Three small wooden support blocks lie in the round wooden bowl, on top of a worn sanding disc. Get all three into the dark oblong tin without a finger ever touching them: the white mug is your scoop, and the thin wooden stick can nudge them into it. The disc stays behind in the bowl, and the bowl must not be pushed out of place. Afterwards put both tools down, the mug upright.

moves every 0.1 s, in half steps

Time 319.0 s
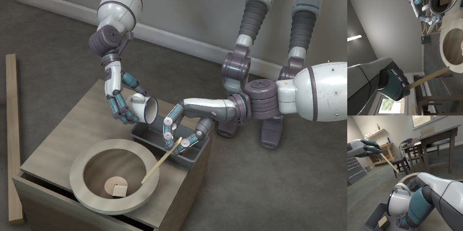C545 R484740495567568469459499409075t521510653i529606654m506604654e484690644 L507696419445535424583529453000t523452653i530431655m506435653e668648443

R546518528517500534500e494474531 L500498500
R539526504517500536500e502502502
R535530491518498538500e520528483
R534532485516498538500
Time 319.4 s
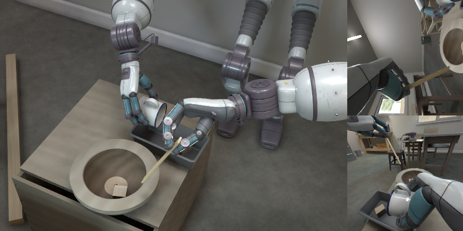C545 R490745497550583477458500409075t521510653i529606654m506604654e486689647 L507696419445535424583529453000t523452653i530431655m506435653e668648443

R532528483516498538500 L500500500
R528524486515500536500
R524514486515500534500
R523508489515500532500
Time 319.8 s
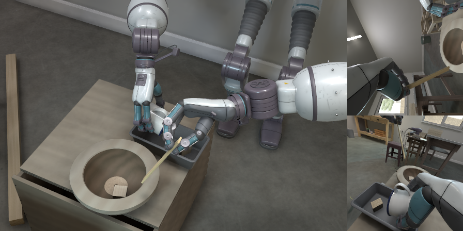C545 R495751494526596488459500409075t521510653i529606654m506604654e493698641 L507696419445535424583529453000t523452653i530431655m506435653e668648443

R521504491515500530500
R519502491512500529500
R519504491512500529500
R519504491512500529500
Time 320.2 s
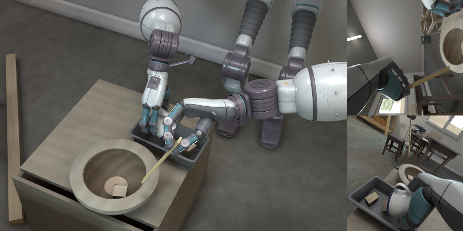C545 R498752493506600497458500409075t521510653i529606654m506604654e498705634 L507696419445535424583529453000t523452653i530431655m506435653e668648443

R521504491514500528500
R517502491512500525500
R515500494509498521500
R510498497506498515500
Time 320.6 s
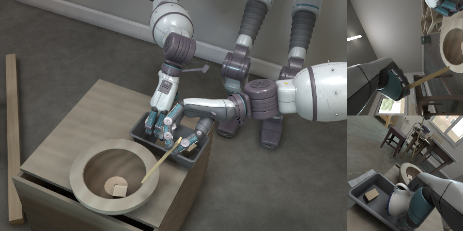C545 R501752492490599505458500409075t521510653i529606654m506604654e502710628 L507696419445535424583529453000t523452653i530431655m506435653e668648443

R508498497506500511500
R506498497
R504498497503500504500
Rt503529497m500492500 Lt499479491m500507496
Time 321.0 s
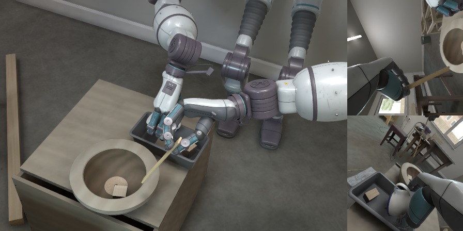C545 R502752491486599507458500409075t521510653i529606654m506604654e503711625 L507696419445535424583529453000t523452653i530431655m506435653e668648443

hold
hold
R498484502 L495504505502498498500
R496464501 L490508512
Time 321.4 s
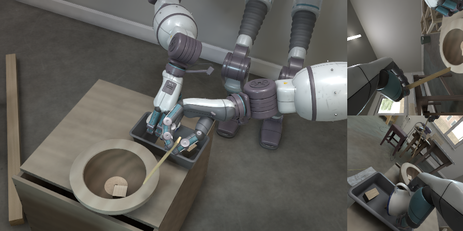C545 R502751491486599507458501409075t522510653i529606654m506604655e503711625 L507696419445535424584529453000t522452653i530432655m506434653e667647443

R491438495 L481514521500494498500
R482426488498498498500 L475522526499492496500e459496494
R464428473496496499500 L472524530501492496500e450494493
R443446458493494497500 L472522528501492496500
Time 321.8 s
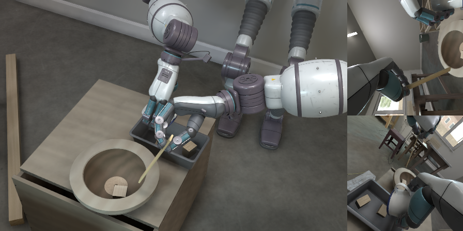C545 R498738489486599505459499409075t522510653i529606654m506604655e498709622 L503699424450536422586527457000t522452653i530432655m506434653e660647442

R427464442489492496500e442478466 L474526530501492496500
R417474431487490494500e442474466 L474526528501492496500
R413482428487488496500 L477532524501492496500
R413486428487490496500 L479540519
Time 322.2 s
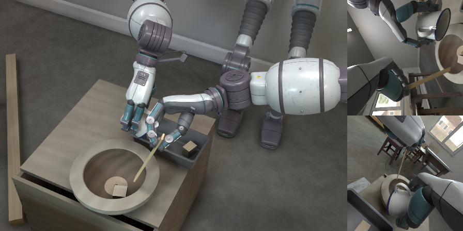C545 R482732476489599497466494406075t522510653i529606654m506604655e487705614 L498705429455539420589525462000t522452653i530432655m506434653e652649443

R413496428485490494500 L484554513500496498500e474538514
R413500428485490494500 L487562510e480544517
R417506431487490496500 L491564507e485544520
R428508434488490498500 L493560505e489544522
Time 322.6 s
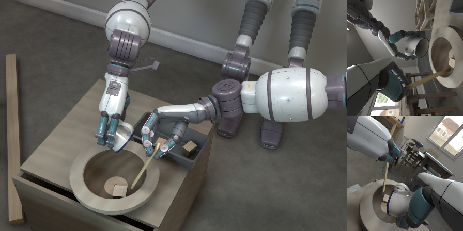C545 R464732460493599488473486405075t522510653i529606654m506604655e479701606 L495718431457539419590524463000t522452653i530432655m506434653e647658446

R441512442490492499500 L496550503500500502500e493536519
R456518450492494501500 L498544502
R469520456494496503500 L500534500500500502500
R480526462497498507500 L500530500503500504500
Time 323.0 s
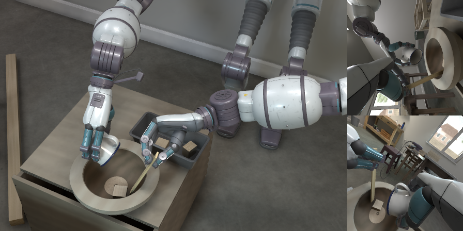C545 R455735450493598483477482404075t522510653i529606654m506604655e475699598 L495727432456539419590525464000t522452653i530432655m506434653e646664450

R492534471501498508500 L502522500503500506500
R503542481502498512500 L504518499503500510500
R510544486504500514500 L506512497503500510500
R515550492504500512500 L508512501503500510500
